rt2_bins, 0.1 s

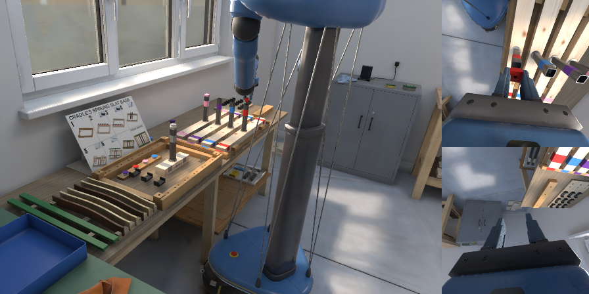R 386 -474 362, 44 -38 -81, 65 76 0, 44. L 473 -137 247, -1 0 -100, 86 51 0, 25. Base. Camera -1047 1047 790, 76 -51 -41, -53 -84 7

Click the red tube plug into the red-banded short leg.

0 128 128 128 128 128 128 137 128 128 128 129 128 128 255 128 128 128
